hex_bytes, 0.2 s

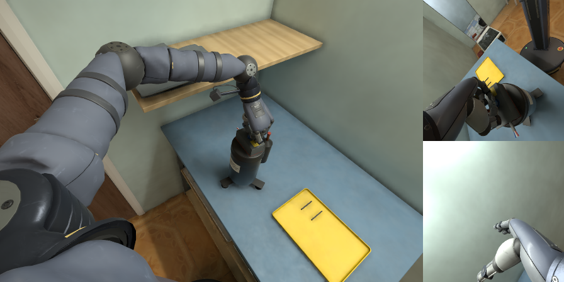R 488 -36 71, 20 6 98, 96 20 -21, 96, tips 15 -12 123, 21 106 124, 4 106 125, -13 107 122, -28 104 102. L 132 509 455, 3 97 23, -47 -19 86, 6, tips 18 -32 106, 18 -62 108, 7 -43 73, -10 -40 66, -21 -39 59. Base. Head 31 50. Camera 1598, 0 76 65, 100 0 0

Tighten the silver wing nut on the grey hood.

8008008008008008000008008008008008008008008008008008008008008008007FA7F880085F77CA8FFFF81B7587998298937998008007E68018017DE80D8007E5800800800800800
